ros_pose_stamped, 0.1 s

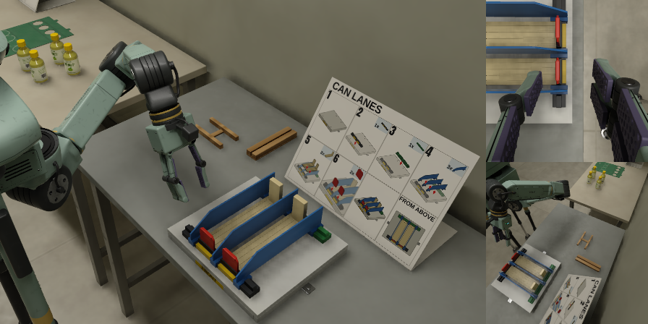R 437 -293 229, -1 -43 -90, -100 1 0, 50. Base. Camera -15 -959 966, 51 57 -64, 75 -66 1
pose: {position: {x: 0.4370, y: -0.2934, z: 0.2293}, orientation: {x: 0.689, y: -0.691, z: 0.153, w: 0.157}}
gripper: {position: 0.0503}
base: {forward: 0.0000, left: 0.0000, turn_left: 0.000}

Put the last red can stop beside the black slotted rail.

finished: true
